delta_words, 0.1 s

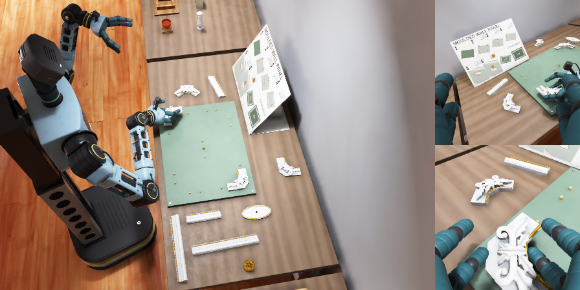R -208 1411 1058, 50 54 68, 81 -1 -59, 72, tips 19 -44 131, 19 44 131, -19 30 131, -19 -30 131. L -384 1137 1237, 92 30 -24, -32 24 -92, 112, tips 19 66 131, 19 -66 131, -19 -66 131, -19 66 131. Base. Camera 1486, 1 85 53, 100 -1 0

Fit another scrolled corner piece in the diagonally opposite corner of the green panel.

R down 11 open 1t500500501i500500500m500481495r500519495 L right 0 B500500500
